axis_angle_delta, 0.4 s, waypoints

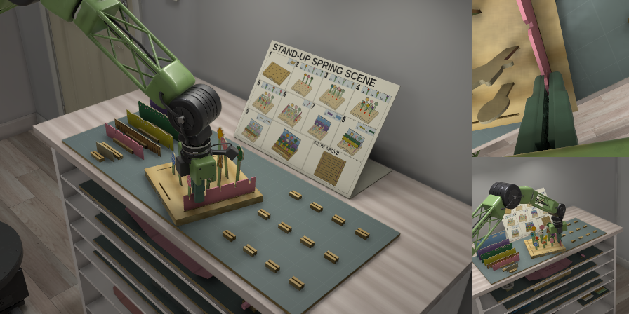R 1065 -181 44, 1 0 -100, 69 -73 0, 2. Base. Camera 1442 -1122 806, -25 81 -53, 95 30 1

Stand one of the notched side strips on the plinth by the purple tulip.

position: 0.0 0.0 -1.1; gripper: 0.0
base: 0.0 0.0 0.0
